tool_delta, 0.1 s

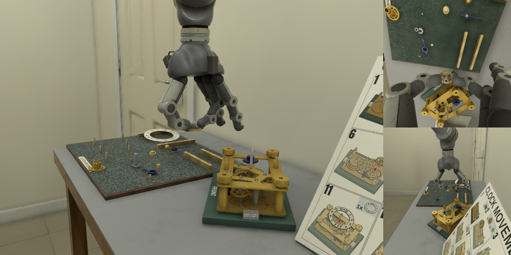R 6 155 672, 0 100 1, 80 0 60, 20, tips 0 -24 158, 30 103 172, 0 20 160, -30 103 172. Base. Camera 267, 0 22 97, 100 -1 0

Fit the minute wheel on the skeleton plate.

R472501493500500482485t500503498i500500500m500496498r500500500 B500500500
